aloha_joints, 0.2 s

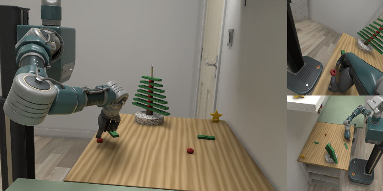R joints 47 67 -72 133 95 -59 -31, 262 -91 25, -27 -1 -96, 0 100 -1, 22, tips 16 21 107, 17 73 108, 7 44 74, -10 40 66, -22 39 59. Torso joints 629. Base. Camera 470 -1115 409, -5 98 -21, 100 6 5
[0.815, 1.164, -1.256, 2.313, 1.652, -1.038, -0.536, 0.23, 0.016, 0.021, 0.107, 0.017, 0.073, 0.108, 0.007, 0.044, 0.074, -0.010, 0.040, 0.066, -0.022, 0.039, 0.059, 0.629, 0.000, 0.000, 0.000]

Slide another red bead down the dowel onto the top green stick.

[0.838, 1.150, -1.306, 2.303, 1.634, -1.013, -0.531, 0.24, 0.016, 0.021, 0.107, 0.017, 0.073, 0.108, 0.007, 0.044, 0.074, -0.010, 0.041, 0.065, -0.021, 0.039, 0.059, 0.628, 0.000, 0.000, 0.000]
